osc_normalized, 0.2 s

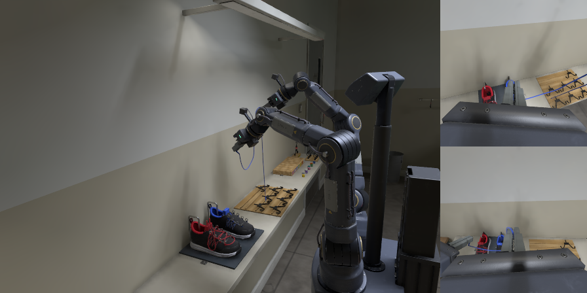R 471 -150 558, 81 9 -57, 11 -99 0, 2. L 503 42 428, 72 -25 -64, -33 -94 0, 2. Base. Camera -37 1133 719, 48 -85 -23, -87 -48 -4

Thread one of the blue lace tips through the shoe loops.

[0.001, 0.006, 0.000, 0.000, 0.000, 0.000, 1.00, 0.001, 0.005, 0.000, 0.000, 0.000, 0.000, 1.00, 0.000, 0.000, 0.000]
